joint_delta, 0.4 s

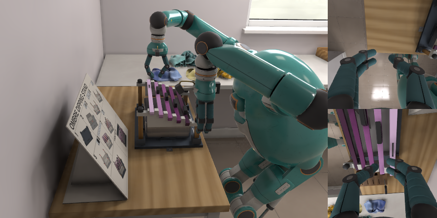R joints 140 67 -85 100 -65 94 -116, 495 -138 207, 3 1 -100, 100 0 3, 17, tips 0 -17 145, 12 17 147, -12 16 147. L joints 136 108 -78 115 -63 108 -48, 388 367 229, 0 0 -100, 1 -100 0, 27, tips 0 23 146, 12 -22 147, -12 -21 146. Torso joints 355. Base. Camera 562 1111 648, -8 -89 -44, -100 7 3

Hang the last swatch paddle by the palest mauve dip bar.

R470636475525477505379501t500500500i500500499m500499500 L501500501499500502501501t500500500i500500500m500500500 B500500500
